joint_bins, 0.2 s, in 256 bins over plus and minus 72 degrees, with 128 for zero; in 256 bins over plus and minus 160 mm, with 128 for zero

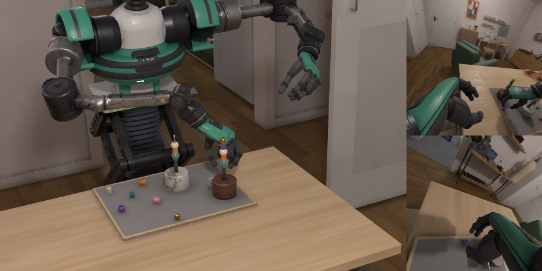R joints 80 24 -75 85 73 -58 -1, 555 51 59, 0 0 -100, 50 86 0, 29, tips 15 25 124, 24 68 125, 6 68 125, -10 40 66, -21 39 60. L joints 68 93 -60 113 122 -36 27, 506 281 201, 6 -76 -64, -100 -9 1, 31, tips 15 -24 125, 24 -70 125, 6 -70 125, -10 -40 66, -21 -39 60. Torso joints 218. Base. Camera 2057 -626 884, -84 35 -41, 40 91 -4

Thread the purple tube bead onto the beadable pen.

127 127 128 126 128 129 127 73 128 129 128 128 128 128 128 128 128 128 128 128 128 128 128 128 128 128 128 128 128 128 82 128 128 128 128 128 128 128 128 128 128 128 128 128 128 128 128 128 128 128
